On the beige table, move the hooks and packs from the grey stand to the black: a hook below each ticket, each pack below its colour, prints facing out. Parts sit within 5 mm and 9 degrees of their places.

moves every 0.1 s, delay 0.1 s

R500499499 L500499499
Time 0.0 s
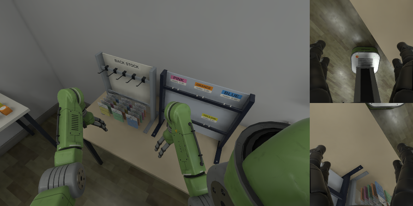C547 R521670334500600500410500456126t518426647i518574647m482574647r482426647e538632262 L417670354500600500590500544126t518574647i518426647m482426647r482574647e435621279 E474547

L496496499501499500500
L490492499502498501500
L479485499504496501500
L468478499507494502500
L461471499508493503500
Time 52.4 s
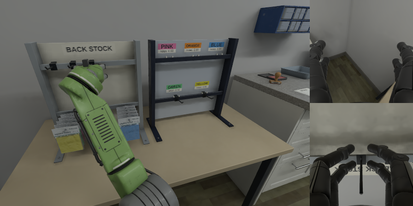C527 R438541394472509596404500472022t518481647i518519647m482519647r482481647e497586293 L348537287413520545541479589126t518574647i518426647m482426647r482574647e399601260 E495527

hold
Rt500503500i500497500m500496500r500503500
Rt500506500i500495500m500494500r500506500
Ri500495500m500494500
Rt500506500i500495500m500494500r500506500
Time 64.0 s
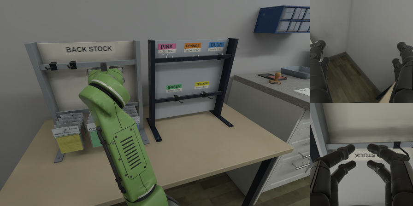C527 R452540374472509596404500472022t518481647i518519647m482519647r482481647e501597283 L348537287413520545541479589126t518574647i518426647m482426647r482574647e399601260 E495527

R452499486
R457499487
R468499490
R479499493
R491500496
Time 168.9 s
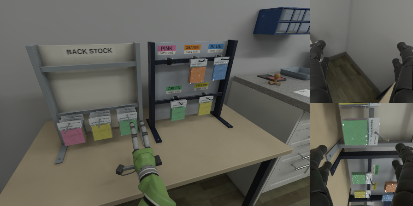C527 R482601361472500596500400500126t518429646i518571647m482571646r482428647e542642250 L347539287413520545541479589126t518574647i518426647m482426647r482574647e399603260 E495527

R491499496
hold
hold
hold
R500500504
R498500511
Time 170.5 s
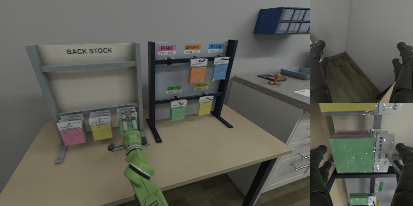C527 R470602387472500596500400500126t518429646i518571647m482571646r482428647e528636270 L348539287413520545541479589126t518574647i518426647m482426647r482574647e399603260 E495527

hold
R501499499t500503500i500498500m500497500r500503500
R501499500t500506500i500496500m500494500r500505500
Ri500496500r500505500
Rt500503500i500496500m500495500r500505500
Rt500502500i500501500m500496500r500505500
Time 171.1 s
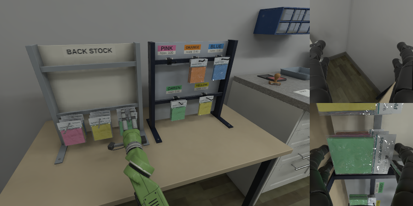C527 R470602387472500596500400500118t518434647i518568647m482566646r482433647e528636271 L348539287413520545541479589126t518574647i518426647m482426647r482574647e399603260 E495527

Rt500502500m500499500r500499500
Rt500503500r500499500
Rt500501501i500494501m500492502r500507501
Rt500506502i500485503m500483503r500516503
Rt500512503i500478504m500476503r500523503
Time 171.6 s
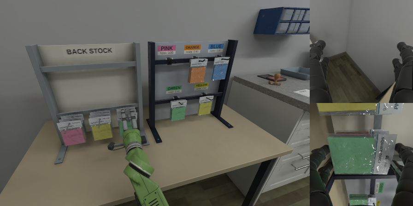C527 R470602387472500596500400500115t518436647i518567647m482565646r482436647e528636271 L348539287413520545541479589126t518574647i518426647m482426647r482574647e399603260 E495527

Rt500513502i500479503m500476503
Ri500480503
hold
hold
R502498496
R503497492
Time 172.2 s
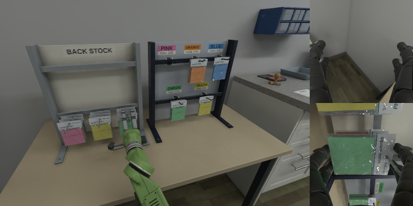C527 R470602387472500596500400500112t518437648i518565647m482564647r482436647e528636270 L348539287413520545541479589126t518574647i518426647m482426647r482574647e399603260 E495527

R506496482
R509496473
R510496468
R511495466
R510494469
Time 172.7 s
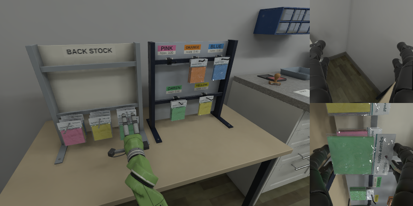C527 R474600375472500596500400500112t518437647i518565647m482563647r482436647e534639260 L348539287413520545541479589126t518574647i518426647m482426647r482574647e399603260 E495527

R511491473
R518491475500499500500
R528493480
R539496499501498500500
R545499518501498500500
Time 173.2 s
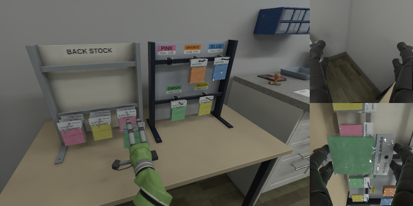C527 R482597362471500596500400500112t518437647i518565647m482563647r482436647e540640252 L348539287413520545541479589126t518574647i518426647m482426647r482574647e399603260 E495527

R545500531500499500500
R542500536
R543500534
R546500529
R550500523
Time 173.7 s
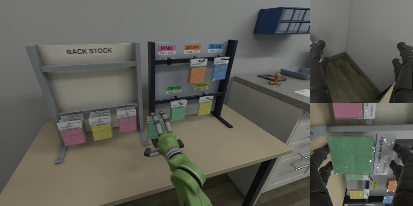C527 R508598379468500595499400500112t518437647i518565647m482563647r482436647e545638257 L347539287413520545541479589126t518574647i518426647m482426647r482574647e399603260 E495527

R552500519
R553500516
R552500515
R550500514
R545501513r500523503
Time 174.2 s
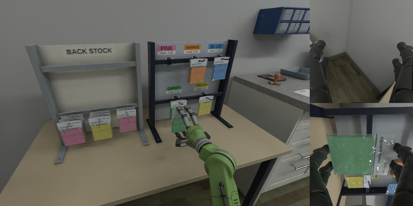C527 R536598390468500595499400500112t518437647i518565647m482563647r482436647e551638265 L347539287413520545541479589126t518574647i518426647m482426647r482574647e399603260 E495527

R534500509
R523500506
R512500502
hold
hold
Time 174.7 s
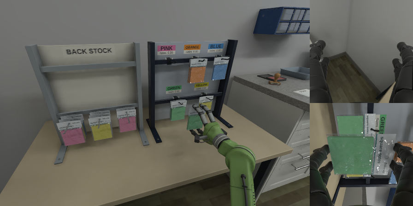C527 R549599393468500595499400500112t518437647i518565647m482563647r482436647e554637269 L347539287413520545541479589126t518574647i518426647m482426647r482574647e399603260 E495527

hold
hold
hold
R493499504
R486499508501499499500
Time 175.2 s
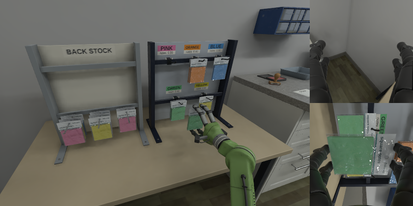C527 R549599394469500595499400500112t518437647i518565647m482563647r482436647e554637269 L347539287413520545541479589126t518574647i518426647m482426647r482574647e399603260 E495527

R478498513501498499500
R474498517500498499500
R478498518500499499500
R486499517
R492499516
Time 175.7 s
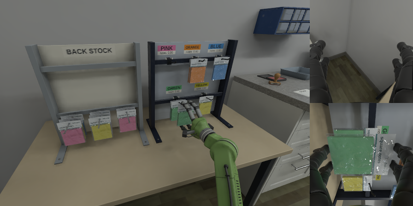C527 R536598403466500594498400499112t518437647i518565647m482563647r482436647e551634277 L347539287413520545541479589126t518574647i518426647m482426647r482574647e399603260 E495527

R495499515
R497501513
R498504511
R498504509
R498505509
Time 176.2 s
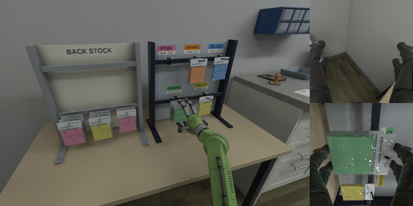C527 R534600411466500594498400499112t518437647i518565647m482563647r482436647e551633282 L347539287413520545541479589126t518574647i518426647m482426647r482574647e399603260 E495527

R498504509
R498501508
R498501506
R499501504500499500500t500509501i500485502m500484502r500518502
R500500502t500503500i500495501m500495501r500506501
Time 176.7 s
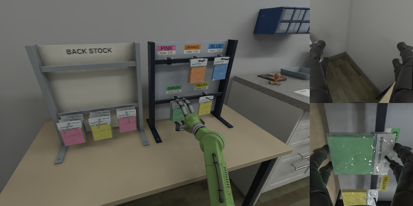C527 R533601415466500594498400499112t518437647i518565647m482564647r482436647e550632285 L347539287413520545541479589126t518574647i518426647m482426647r482574647e399603260 E495527

R501500500500500500500t500499500i500501500m500501500r500499500
Ri500501500m500501500r500499500
Rt500499501i500502501m500502501r500499501
Rt500498501i500502501r500498501
Rt500495500i500504500m500505500r500495500
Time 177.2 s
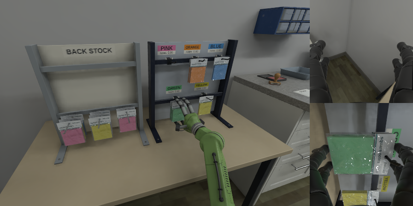C527 R533602415466500594497400499119t518434648i518569648m482567647r482433647e550632286 L347539287413520545541479589126t518574647i518426647m482426647r482574647e399603260 E495527

Rr500496500
Rt500497499i500501499
hold
Rm500501500
Rt500499500i500501500
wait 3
R503499492
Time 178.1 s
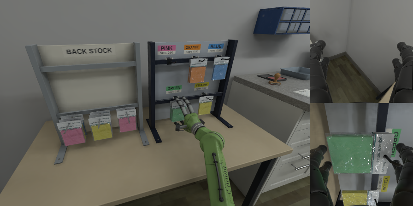C527 R533601415466500594497400499126t518428647i518572647m482572647r482429647e550632286 L347539287413520545541479589126t518574647i518426647m482426647r482574647e399603260 E495527

R505498483
R509497472
R510497464
R506498457
R498499455
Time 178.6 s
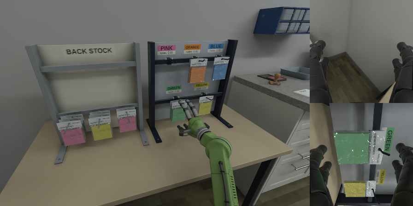C527 R536601402466500594497400499126t518428647i518572647m482572647r482429647e551636273 L347539287413520545541479589126t518574647i518426647m482426647r482574647e399603260 E495527

R479500463500502501500
R460500474500503501500
R451500479500502501500
R450500479500502502500
R453500476500502502500
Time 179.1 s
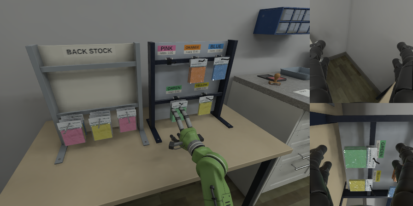C527 R519601386470500595499400500126t518428647i518572647m482572647r482429647e546639258 L347539287413520545541479589126t518574647i518426647m482426647r482574647e399603260 E495527

R455499472501502501500
R458500467
R461500465500500500500
R461500467
R458500470
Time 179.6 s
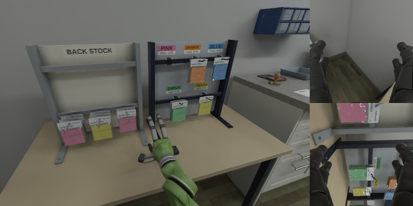C527 R497601371472500596500400500126t518428647i518572647m482572647r482429647e544640251 L347539287413520545541479589126t518574647i518426647m482426647r482574647e399603260 E495527

R455500475
R452499479
R451500482
R451500483
R453500484
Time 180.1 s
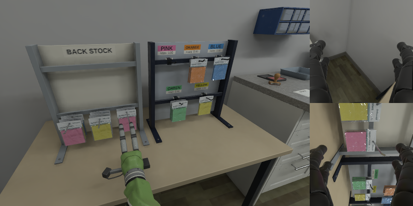C527 R469602357472500596500400500126t518428647i518572647m482572647r482429647e535640253 L347539287413520545541479589126t518574647i518426647m482426647r482574647e399603260 E495527

R458499486
R469499489
R481500493
R491500496
hold
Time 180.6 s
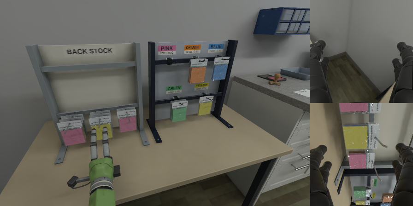C527 R451602352472500596500400500126t518428647i518572647m482572647r482429647e526639256 L348539287413520545541479589126t518574647i518426647m482426647r482574647e400603260 E495527

hold
hold
R500499505
R498499512
R495500521
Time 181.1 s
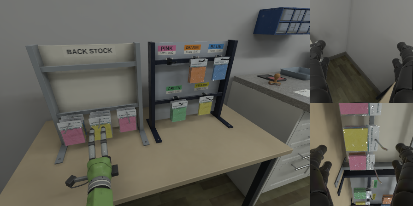C527 R450602354472500596500400500126t518428647i518572647m482572647r482429647e525639257 L348539287413520545541479589126t518574647i518426647m482426647r482574647e400603260 E495527

R492500528
R490499534
R489499538
R491499534
R493499528
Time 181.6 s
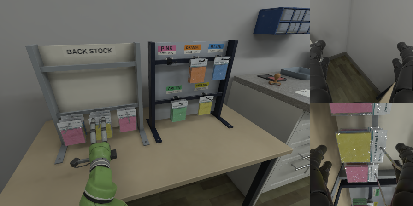C527 R445602373472500596500400500126t518428647i518572647m482572647r482429647e517634268 L348539287413520545541479589126t518574647i518426647m482426647r482574647e400603260 E495527

R495499520
R497498513
R499499506
hold
hold
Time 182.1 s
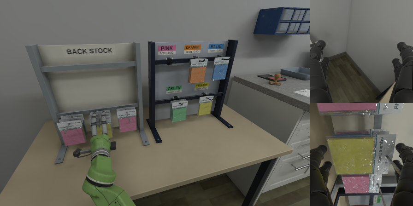C527 R443602379472500596500400500126t518428647i518572647m482572647r482429647e514632272 L348539287413520545541479589126t518574647i518426647m482426647r482574647e400603260 E495527

Rt500503500i500498500m500497500r500502500
Rt500505500i500492500m500495500r500505500
R500499500i500494500m500495500
Rt500503500m500496500r500504500
Rt500502500i500503500m500501500r500504500
Rt500503500m500501500r500504500
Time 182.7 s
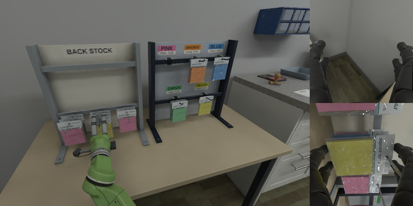C527 R443602380472500596500400500117t518434647i518567647m482567646r482435647e514631272 L348539287413520545541479589126t518574647i518426647m482426647r482574647e400603260 E495527

Rt500503500
Rt500501500i500498500m500497501r500501500
Rt500504501i500490502m500489502r500508501
Rt500509502i500482503m500480503r500516502
Rt500513502i500479503m500477503r500521502
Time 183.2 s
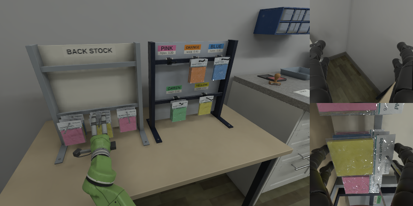C527 R443602380472500596500400500114t518436647i518566647m482567647r482438647e514631272 L348539287413520545541479589126t518574647i518426647m482426647r482574647e400603260 E495527

Rt500513502i500481503m500479503
Ri500482503
hold
hold
R502497497r500521503
R503496493
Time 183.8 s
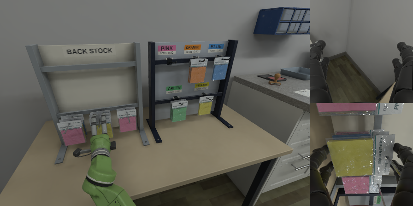C527 R443602379472500596500400500112t518436647i518565647m482565647r482438647e514631272 L348539287413520545541479589126t518574647i518426647m482426647r482574647e400603260 E495527

R506496483
R508497474
R510496468
R511496466
R510494469
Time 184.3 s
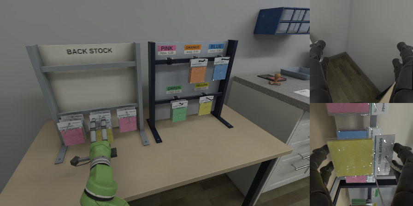C527 R447600366471500596500400500112t518436647i518565647m482565647r482438647e519635264 L348539287413520545541479589126t518574647i518426647m482426647r482574647e400603260 E495527

R510491473
R516490473
R524492474
R537495490
R548498508500500500500
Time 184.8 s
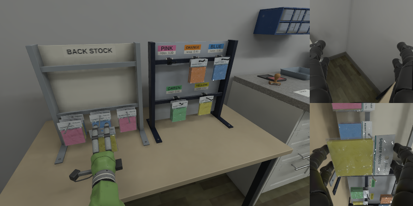C527 R458597354471500596500400500112t518436647i518565647m482565647r482438647e529639256 L348539287413520545541479589126t518574647i518426647m482426647r482574647e400603260 E495527

R553500516500499500500
R553500517
R552500517
R551499519501500501500
R548500525
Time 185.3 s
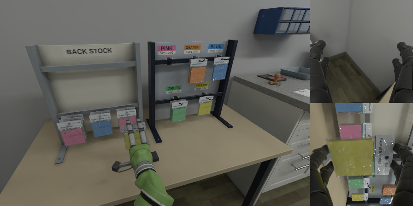C527 R483597362470500595500400500112t518436647i518565647m482565647r482438647e540640252 L348539287413520545541479589126t518574647i518426647m482426647r482574647e399603260 E495527

R545500530500500500500
R543501533
R543500533
R546499529
R549500524
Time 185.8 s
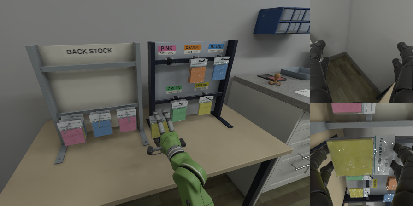C527 R508597379469500595500400500112t518436647i518565647m482565647r482438647e544638255 L348539287413520545541479589126t518574647i518426647m482426647r482574647e399603260 E495527

R551500519
R552500516
R552500515
R552500514
R553500514
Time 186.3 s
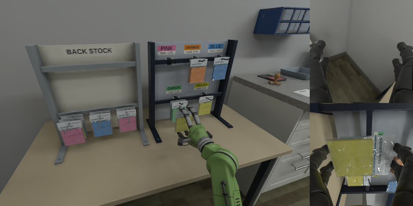C527 R538598390469500595500400500112t518436647i518565647m482565647r482438647e550637265 L347539287413520545541479589126t518574647i518426647m482426647r482574647e399603260 E495527

R553500515500501500500
R552500515
R552500515
R553500514
R552500514
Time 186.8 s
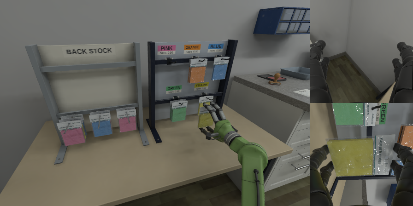C527 R564598398470500595500400500112t518436647i518565647m482565647r482438647e559635273 L347539287413520545541479589126t518574647i518426647m482426647r482574647e399603260 E495527

R549501514
R545500512
R534499508
R522499505
R511500502
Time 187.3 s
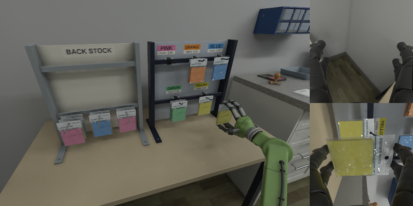C527 R588599405470500595500400500112t518436647i518565647m482565647r482438647e572629284 L347539287413520545541479589126t518574647i518426647m482426647r482574647e399603260 E495527

hold
hold
hold
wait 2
R499499500
hold
